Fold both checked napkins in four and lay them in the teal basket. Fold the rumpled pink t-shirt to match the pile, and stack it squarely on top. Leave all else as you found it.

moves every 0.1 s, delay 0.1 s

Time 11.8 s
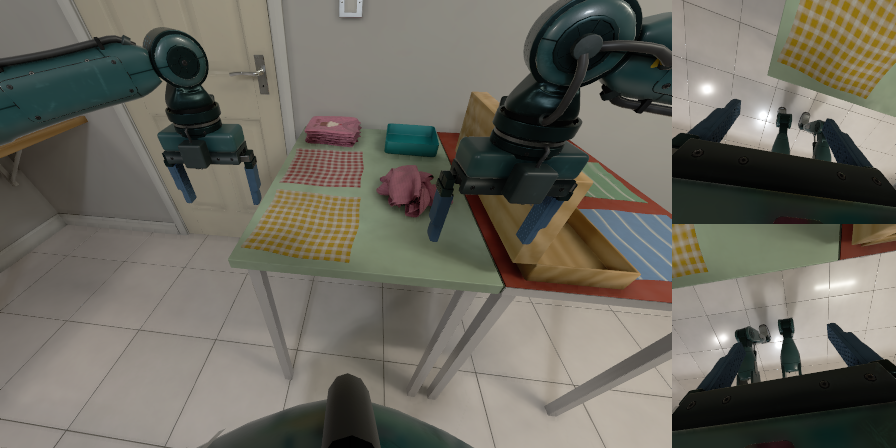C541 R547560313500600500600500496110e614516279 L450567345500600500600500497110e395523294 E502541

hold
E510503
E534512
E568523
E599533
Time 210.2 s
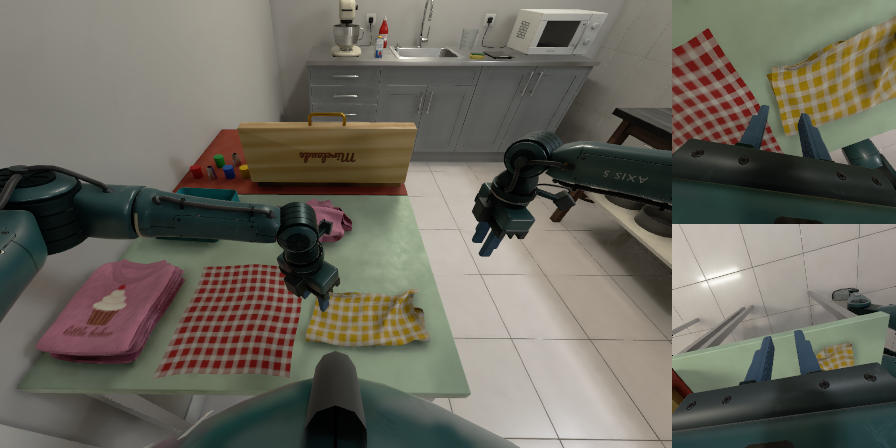C543 R576603343501600500500500400028e618533281 L489623321507600501582495443040e415546305 E500543

L501509497499482501500e504503501
L501509497499482501500e504504501
L501509497499482501500
L500509498498482501500
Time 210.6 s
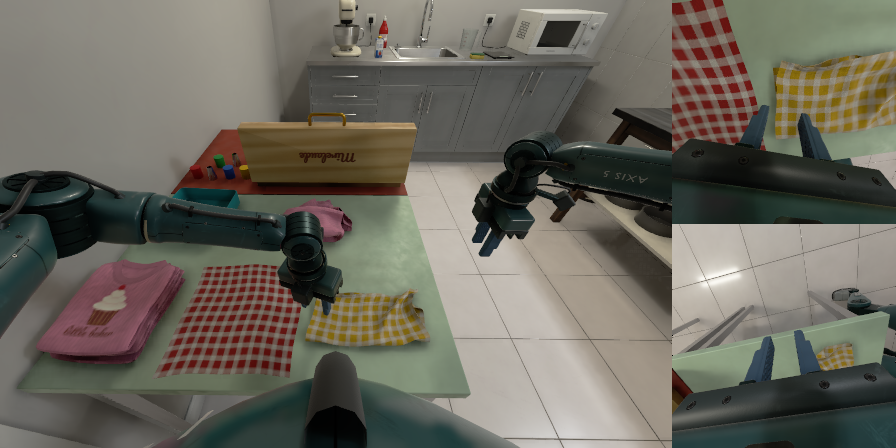C543 R576603343501600500500500400028e618533282 L490626320505600500594495466040e416548305 E500543

L500509499498483501500
L501509500499489501500
L501509500
L500510499
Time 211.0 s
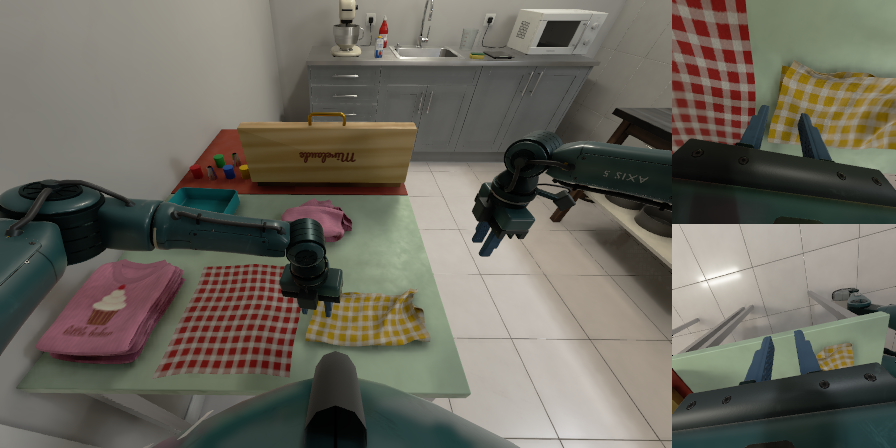C543 R576603343501600500500500400028e618533281 L490630319504600499599496486040e418551305 E500543

L500510499
L500510500
L501509500
L501506500
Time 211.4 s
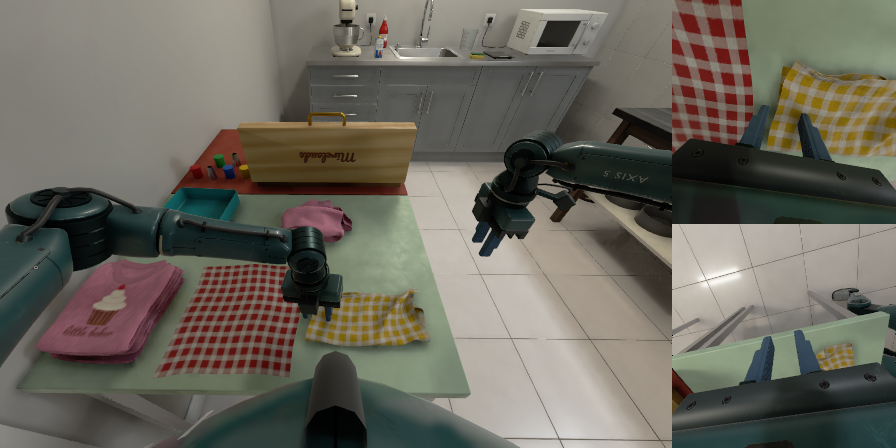C543 R576603343501600500500500400028e618533281 L490635319503600499599496486040e419553305 E500543

L500502500
hold
hold
L499501500500500500495
hold
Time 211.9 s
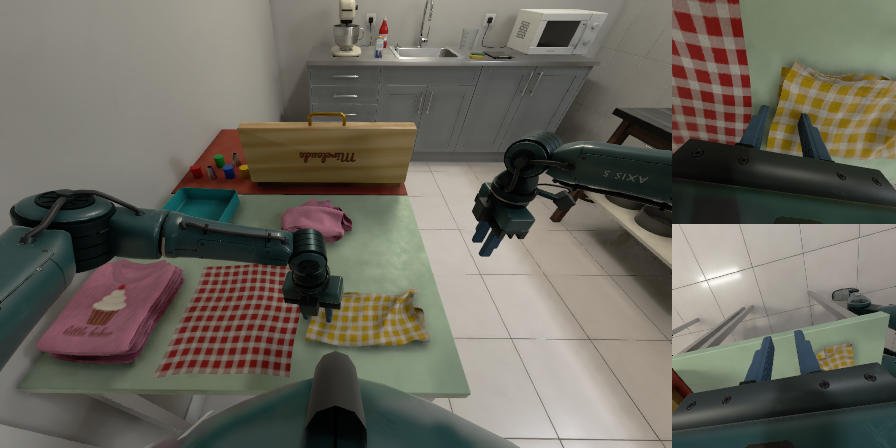C543 R576603343501600500500500400028e618533282 L490635319503600499599497485040e419554305 E500543

hold
hold
L499501500500500500496
hold
L499501500500500500497
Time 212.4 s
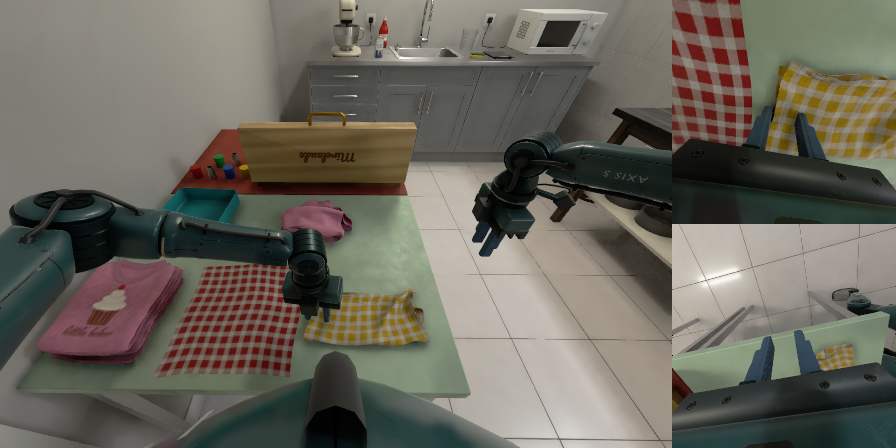C543 R576603343501600500500500400028e618533282 L490635319503600499599497485031e419554305 E500543

hold
hold
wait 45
L499501500500500500496
hold
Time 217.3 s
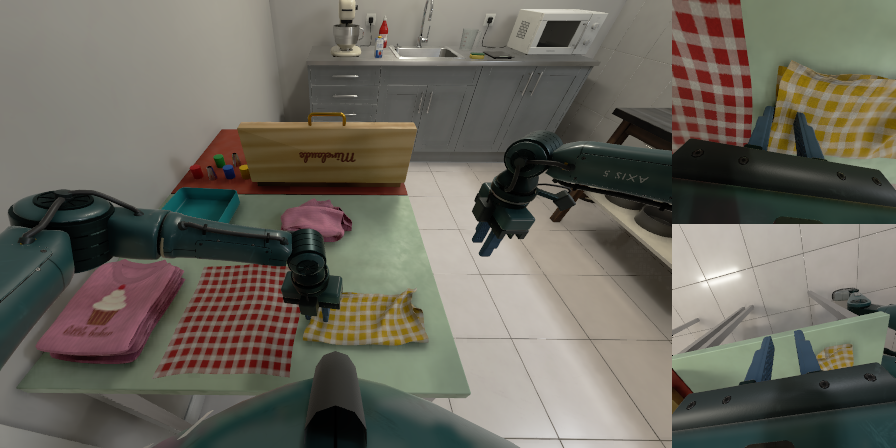C543 R576603343501600500500500400028e618533282 L490635319504600500599496485028e419554305 E500543

L499501500500500500497
L499501500
L499501500500500500497
hold
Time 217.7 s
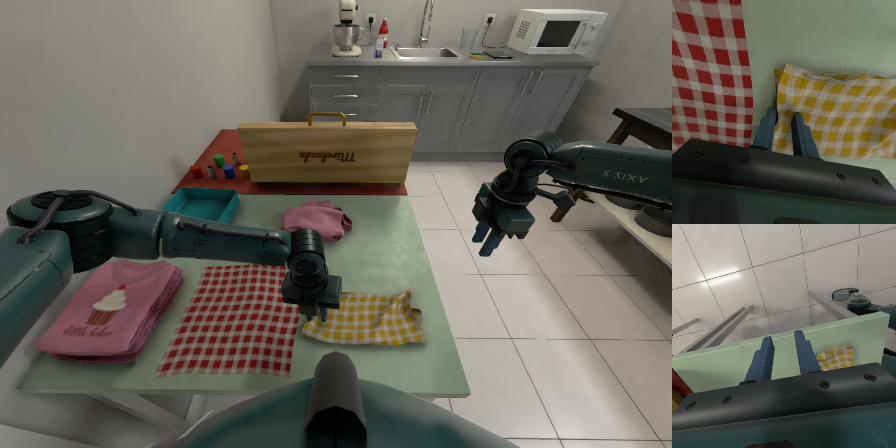C543 R576603343501600500500500400028e618533282 L490635319504600500599496486022e418554305 E500543

L499501500500500500496
hold
L499501500500500501497
hold
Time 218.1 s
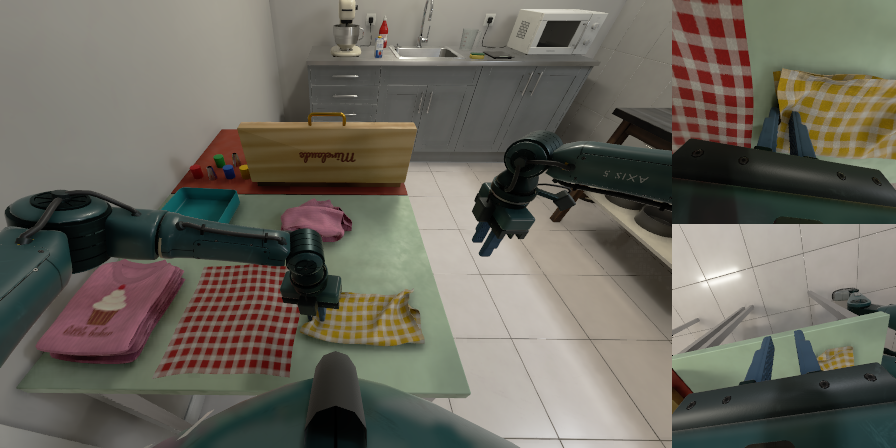C543 R576603343501600500500500400028e618533282 L490635319504600500599496486015e418554305 E500543

hold
hold
L499501500500500500497
L499501500500500500505
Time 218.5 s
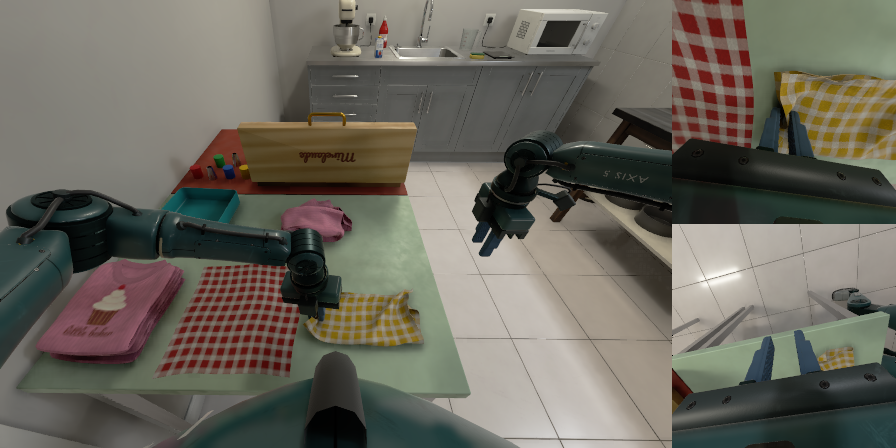C543 R576603343501600500500500400028e618533282 L490635319504600500599496486009e418554305 E500543

L499501500500500500505
hold
L499502499500500500505
hold
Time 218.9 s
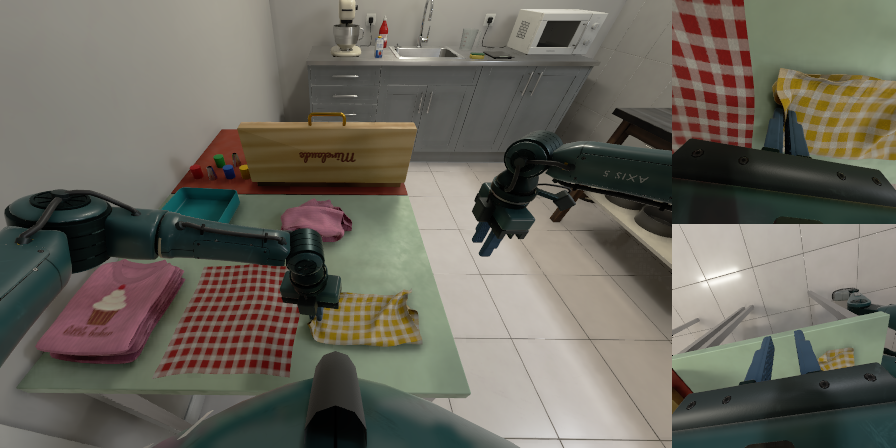C543 R576603343501600500500500400028e618533282 L489635319504600500599496486003e418554305 E500543

L499501499499500500505
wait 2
L500501500
hold
L500500500
hold
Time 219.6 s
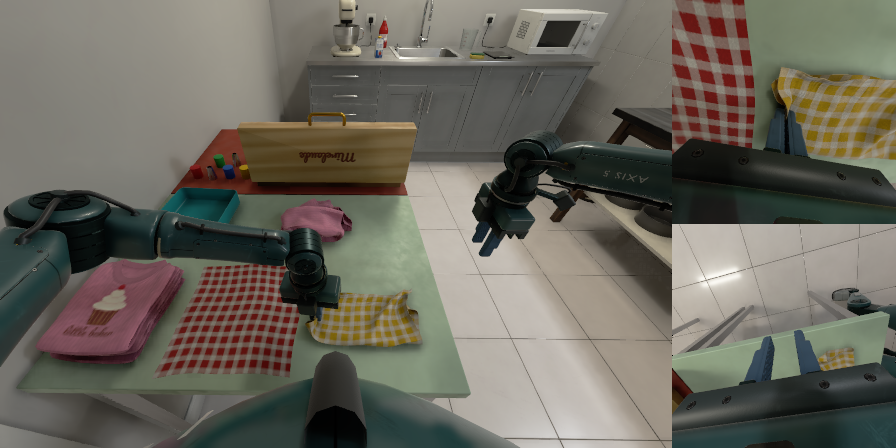C543 R576603343501600500500500400028e618533281 L489635319504600499599496486002e418554304 E500543

hold
L500499500
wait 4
L490495500501499501500
L481490499501498501500e483489496
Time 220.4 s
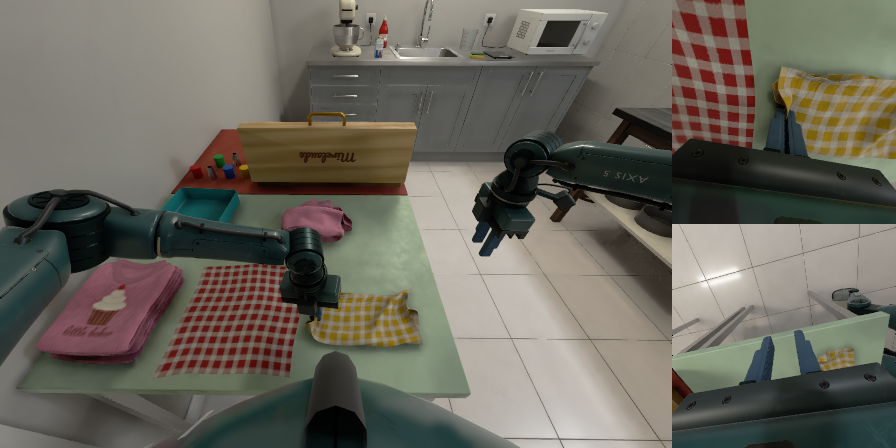C543 R576603343501600500500500400028e618533281 L489635319504600499599496486002e418554304 E500543

L478488499500498501500e481487495
L482488499499498501500
L486488500500497501500
L490488499500497501500
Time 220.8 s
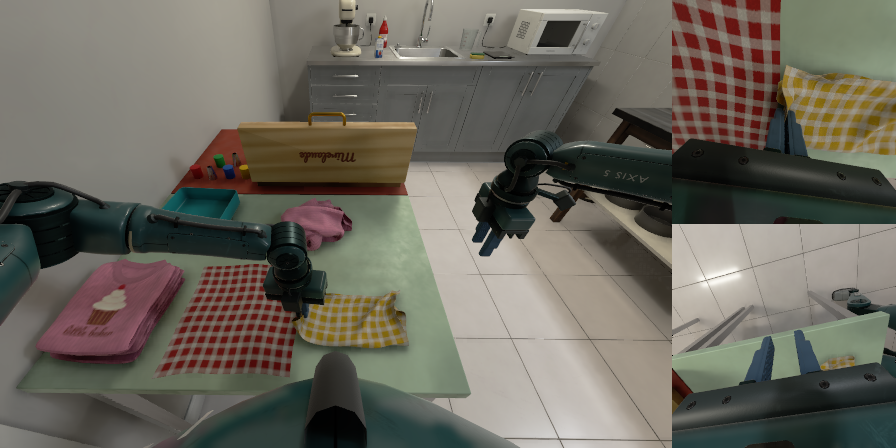C543 R576603343501600500500500400028e618533281 L481630319503600500599497489002e411550303 E500543

L492487499500498501500
L495487499500498501500
L497488500500497502500
L499488500
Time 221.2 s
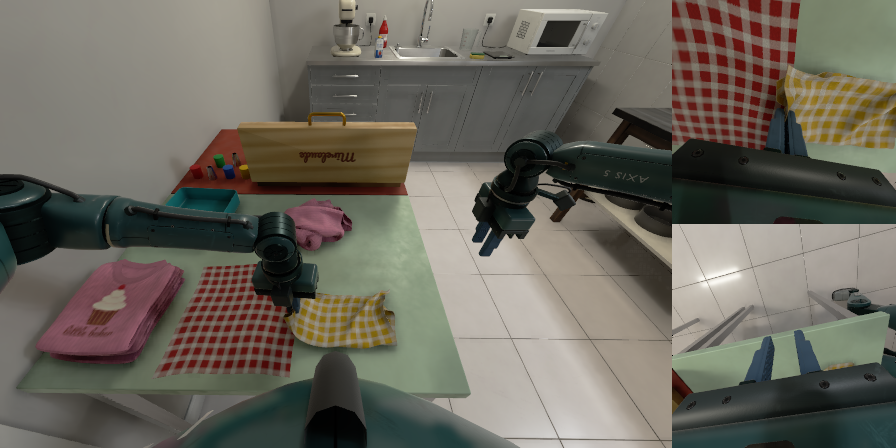C543 R576603343501600500500500400028e618533281 L478625318501600500600499492002e407547301 E500543

L502488500500498501500
L505489500500498500500
L511489500500498500500
L516488500500498500500
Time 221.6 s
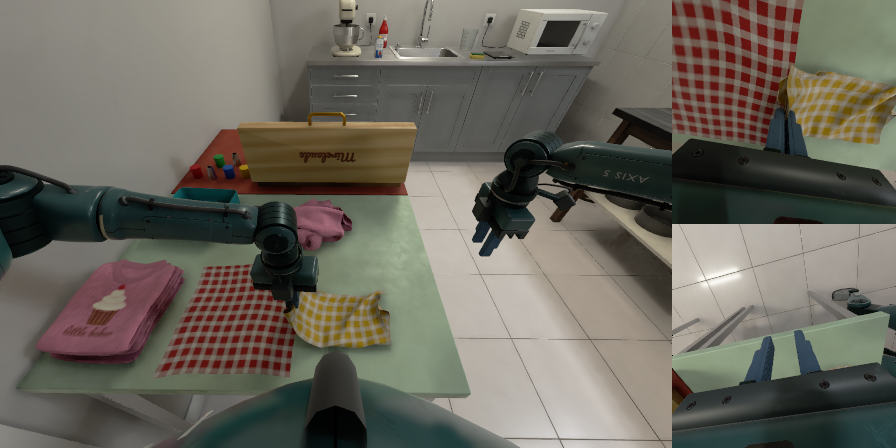C543 R576603343501600500500500400028e618533281 L479620318500600500600500496002e408544302 E500543

L521488500
L525488500500499500500e521495509
L529488500500498500500e525493510
L530489500
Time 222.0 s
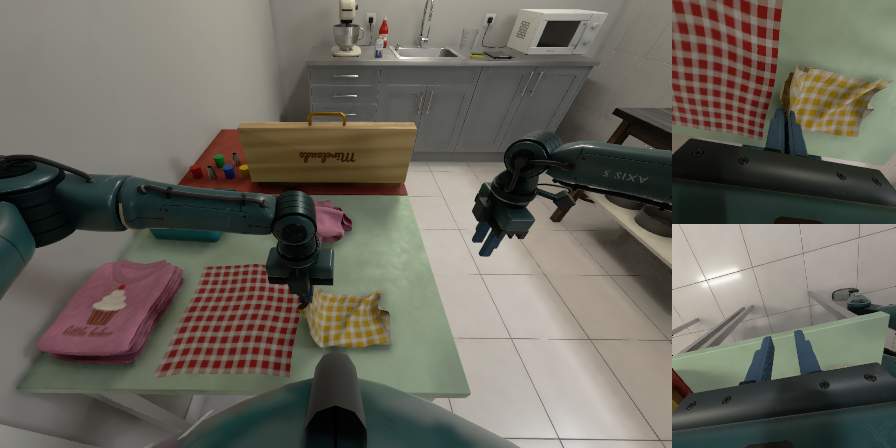C543 R576603343501600500500500400028e618533281 L487615318500600500600500498002e414543305 E500543

L519494500500499500500
L507497500
hold
hold
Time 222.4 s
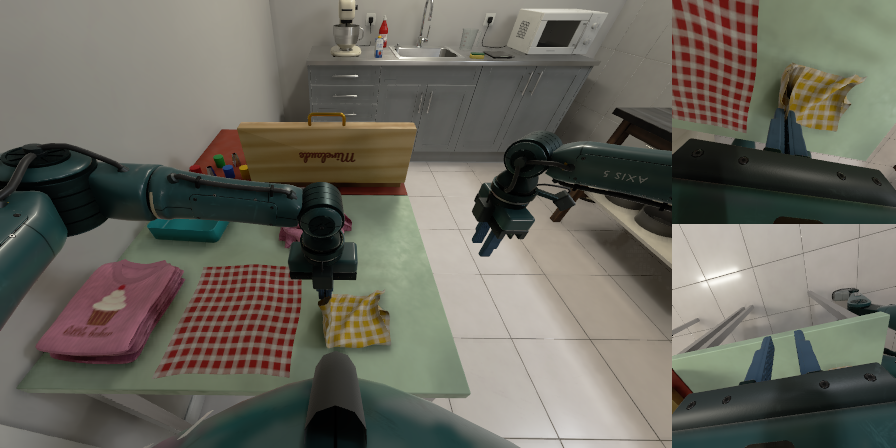C543 R576603343501600500500500400028e618533281 L495612318500600500600500500002e422541307 E500543

hold
hold
L508501500500500502500
L517502500500500504500
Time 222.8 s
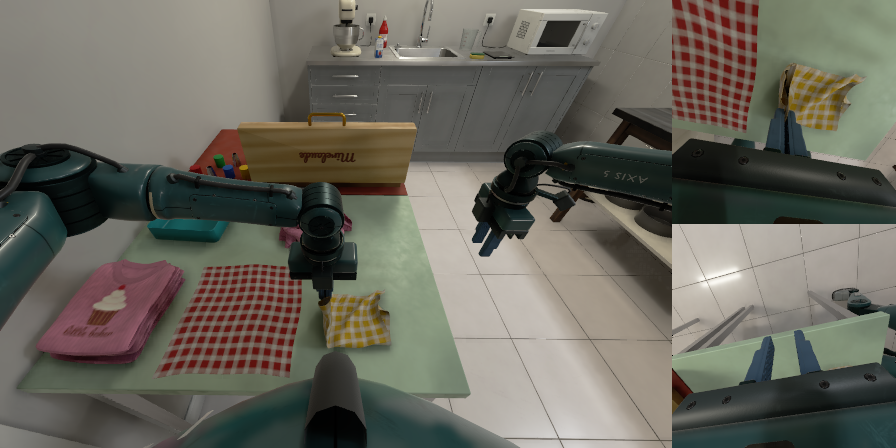C543 R576603343501600500500500400028e618533281 L495612318500600500600500499002e422541307 E500543

L521503499500500506500
L521504499500500506500
L519505500500500505500
L518506500500500505500
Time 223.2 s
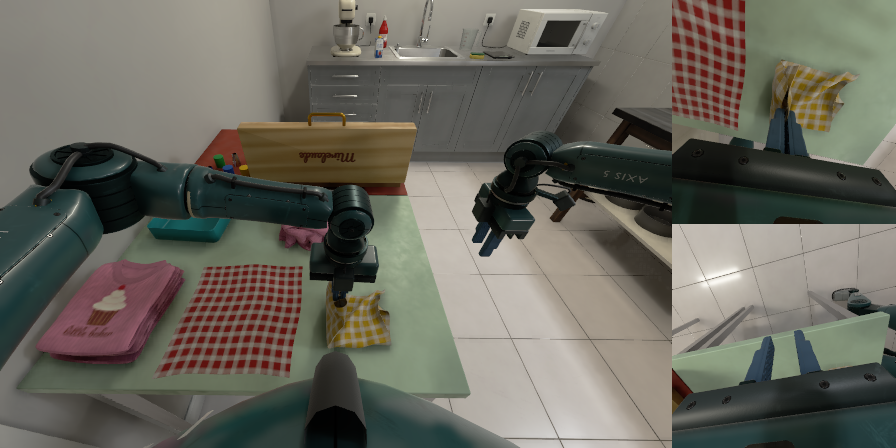C543 R576603343501600500500500400028e618533281 L503613318492600500600507499002e433542310 E500543

L518508499500500505500
L519510499500500505500
L518513499501500505500
L517514499501500506500
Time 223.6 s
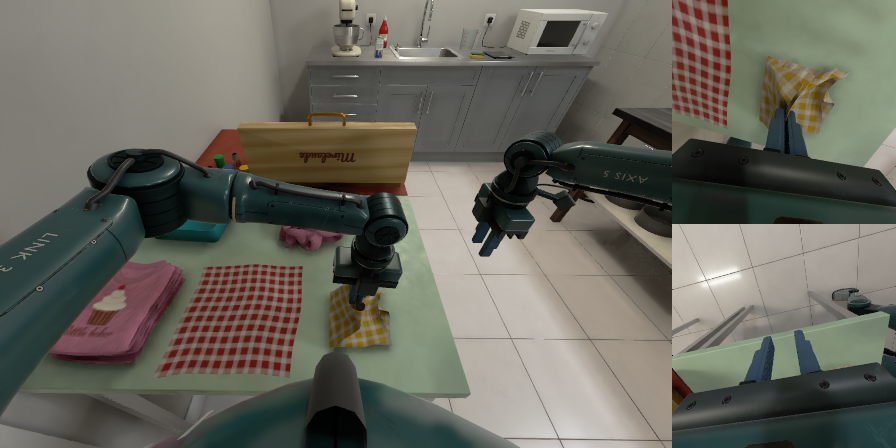C543 R576603343501600500500500400028e618533282 L511616318485599500599515500002e446544310 E500543

L515515499500500506500
L514515500500500505500e527506495
L511514500500500504500
L509512500500500504500
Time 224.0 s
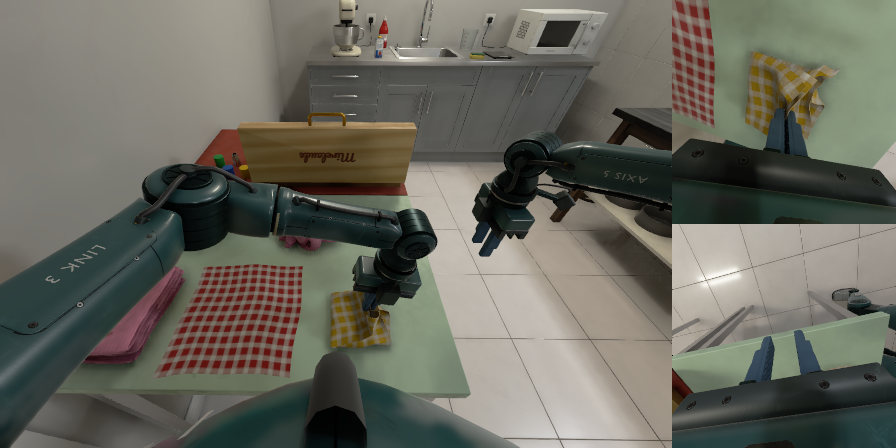C543 R576603343501600500500500400028e618533281 L517622318477597500597523500002e458548308 E500543

L508512500500500503500
L507513500500500503500
L505513500500500503500
L504511499500500503500
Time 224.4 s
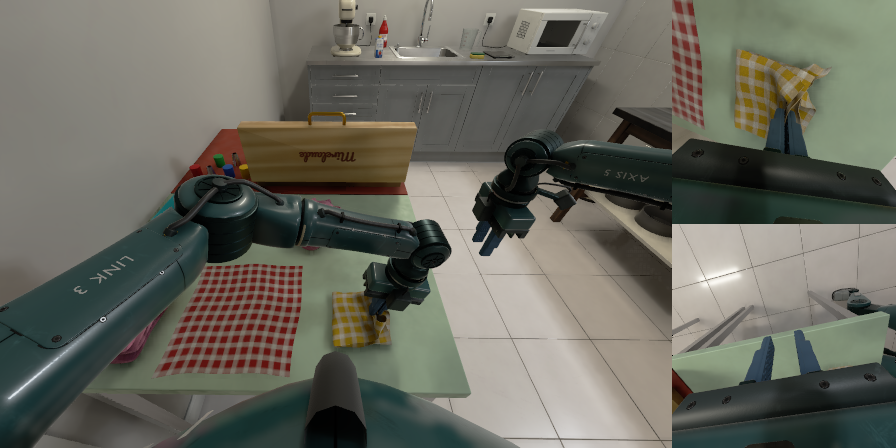C543 R576603343501600500500500400028e618533281 L521627318472596500596528500002e466551306 E500543

L502507500
hold
hold
hold
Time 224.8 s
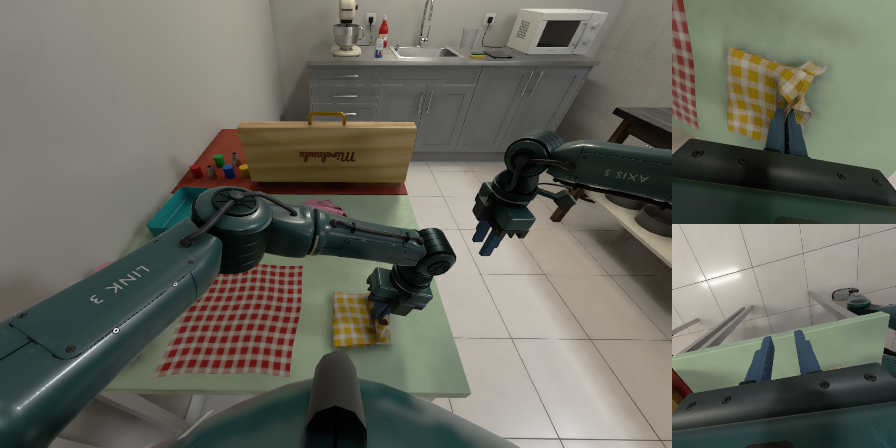C543 R576603343501600500500500400028e618533281 L522631318469595500595531500002e469553305 E500543

L501499500500500500510
L501499500500500500518
L502499500
L503499500500500500508
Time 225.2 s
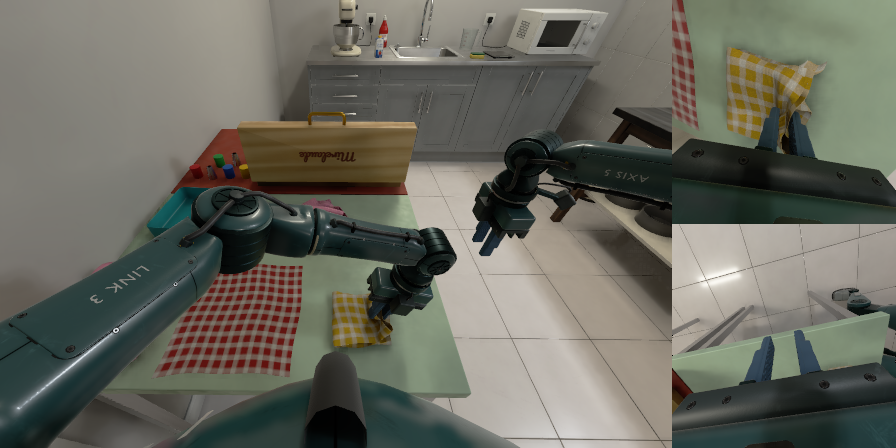C543 R576603343501600500500500400028e618533281 L522630318469595500595531500019e469553305 E500543

L505499500500500497500
L508498500500500494500
L511497500500500492500
L514496500500500492504
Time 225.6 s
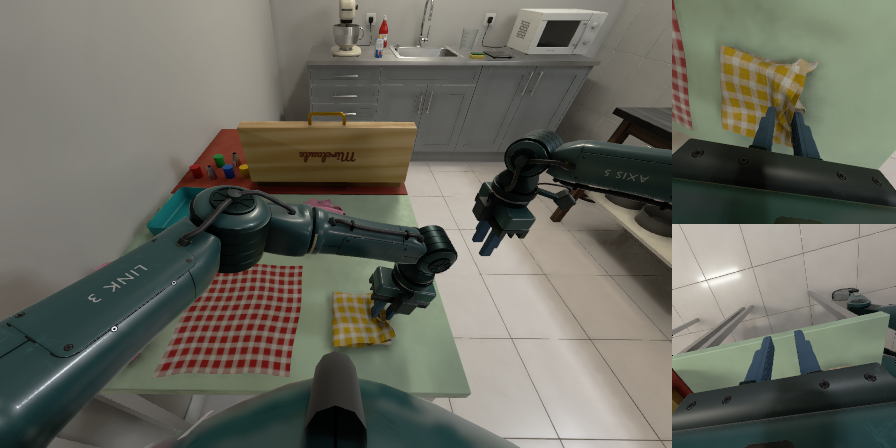C543 R576603343501600500500500400028e618533281 L525630318475597500597525500022e468553305 E500543

L512497500500500492500
L508496500500500492506
L503494500500500493500
L500490500500500494506
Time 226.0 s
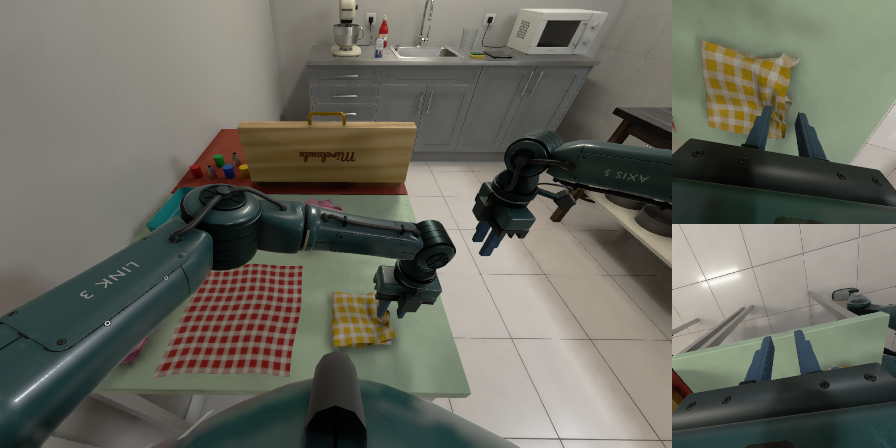C543 R576603343501600500500500400028e618533281 L529628318486599500599514499032e466553306 E500543

L497487500500500495500e485491505
L495484500500500496506e484489505
L492481501500500496500e482487506
L489478500500500495506
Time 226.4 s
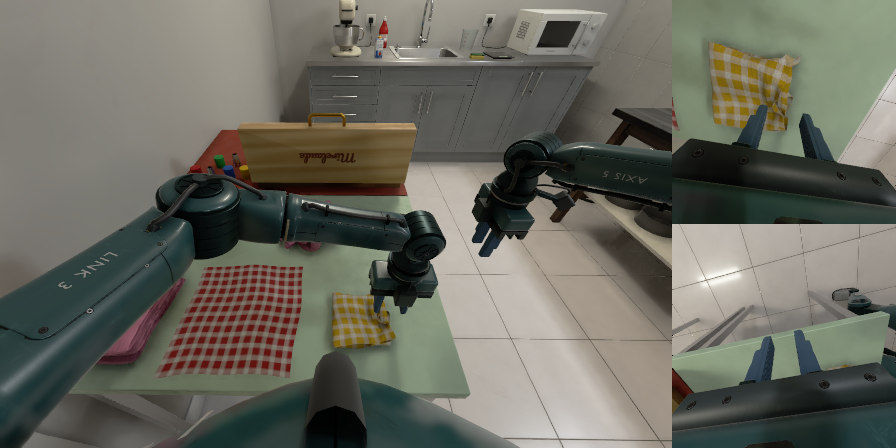C543 R576603343501600500500500400028e618533282 L527623317493600500600507499044e460550308 E500543

L487475501500500495500
L485476500500500496500
L490485500
L497495500500500499500
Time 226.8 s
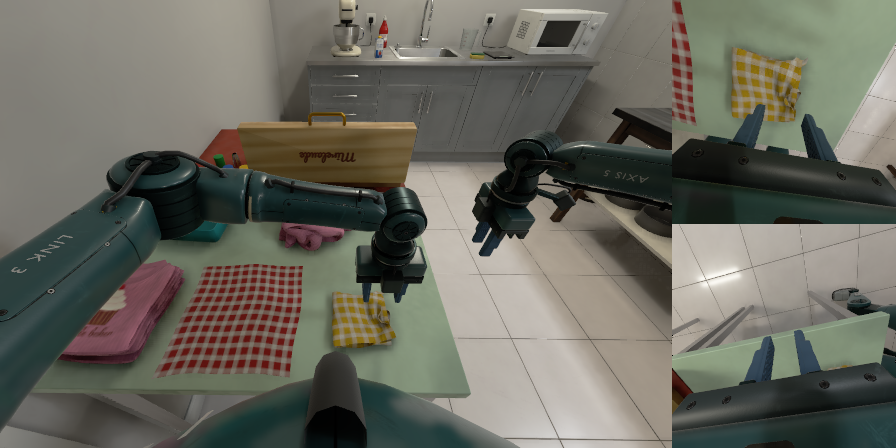C543 R576603343501600500500500400028e618533282 L522613318500600500600500499050e449544310 E500543

hold
L500500500
L498502500
L491513499
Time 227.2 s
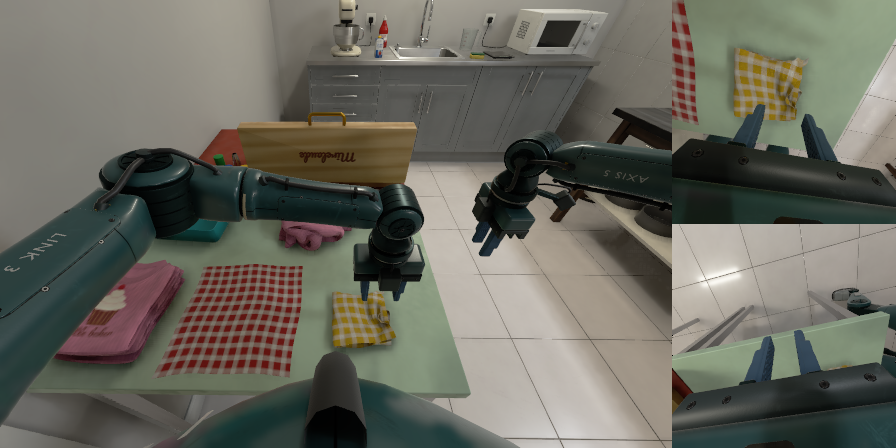C543 R576603343501600500500500400028e618533281 L522612318500600500600500499050e447544310 E500543

L484525498
L481529497
L483528497
L487524498e493508499
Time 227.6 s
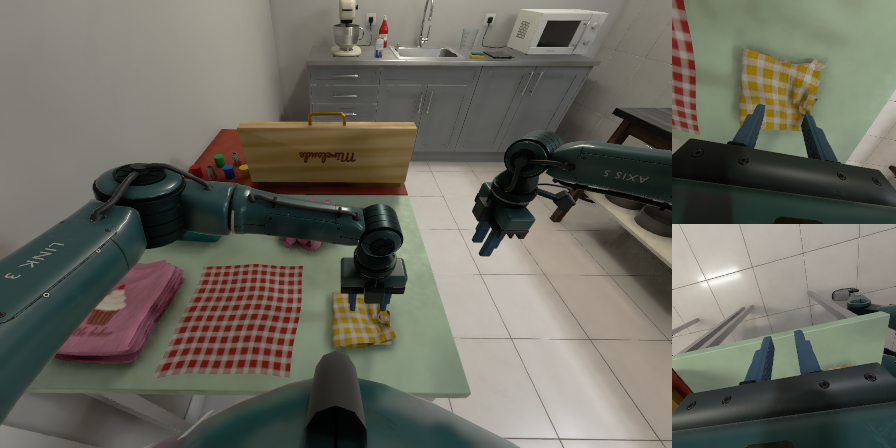C543 R576603343501600500500500400028e618533281 L515622317501600500600499499050e443548310 E500543

L491520499
L495516500
L498515500
L499513500
